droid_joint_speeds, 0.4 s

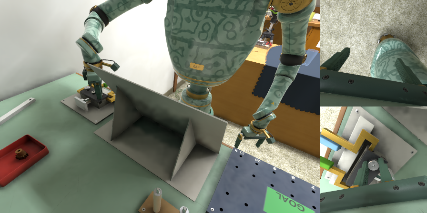R joints 29 61 -44 110 90 -101 122, 380 -347 863, 1 0 -100, 79 61 0, 24. L joints -33 25 -12 86 30 -52 57, 79 334 587, 0 0 -100, 51 -86 0, 110. Torso joints 383. Base. Camera 818 139 1277, -72 -32 -61, -44 90 4

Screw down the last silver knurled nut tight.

[0.07, 0.08, 0.02, 0.09, 0.16, -0.09, 0.03, 0.37, 0.00, 0.00, 0.00, 0.00, 0.00, 0.00, 0.00, 0.00, 0.000, 0.000, 0.000, 0.000]
